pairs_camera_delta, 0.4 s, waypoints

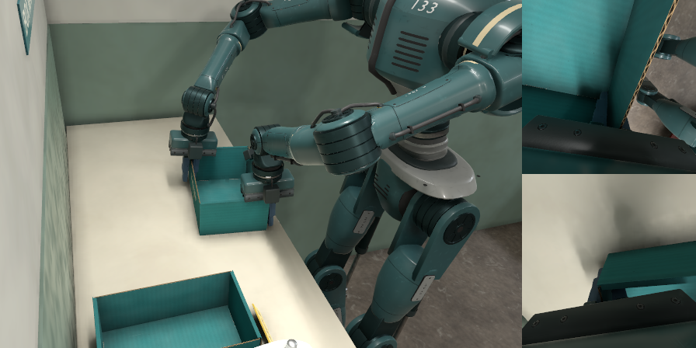R -184 5 1216, -18 83 53, 95 0 32, 10. L 12 107 1100, -2 85 52, 97 -11 22, 8. Base. Camera 694, 8 -84 -54

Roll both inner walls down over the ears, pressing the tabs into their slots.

R: position x=-5 y=-6 z=+14 rotation rx=+1.8 ry=+1.1 rz=-0.2 grip=-1 | L: position x=+5 y=+16 z=+2 rotation rx=+0.5 ry=+0.9 rz=-3.2 grip=+1 | base forward=+0 left=+0 turn_left=+0.0
